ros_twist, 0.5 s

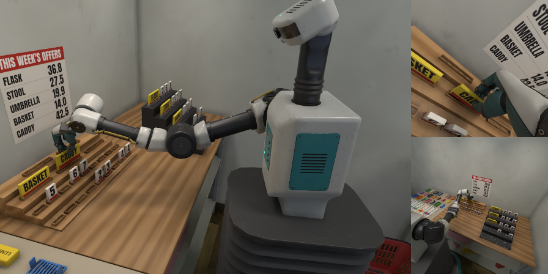R 756 -169 113, 5 -11 -99, 98 -18 7, 4, tips 15 36 124, 24 55 125, 6 54 126, -10 40 64, -21 39 58. Base. Camera 253 622 619, 2 -90 -44, -99 -6 9

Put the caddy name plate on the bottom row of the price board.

twist: {linear: {x: -0.063, y: -0.139, z: 0.100}, angular: {x: 0.00, y: 0.00, z: 0.04}}
gripper: {position: 0.000}
thumb: {thumb_x: 0.000, thumb_y: 0.000, thumb_z: 0.000}
index: {index_x: -0.001, index_y: -0.002, index_z: 0.000}
middle: {middle_x: 0.000, middle_y: -0.003, middle_z: -0.001}
ring: {ring_x: 0.000, ring_y: 0.000, ring_z: -0.007}
little: {little_x: 0.000, little_y: 0.002, little_z: -0.006}
cmd_vel: {linear: {x: 0.000, y: 0.000}, angular: {z: 0.000}}
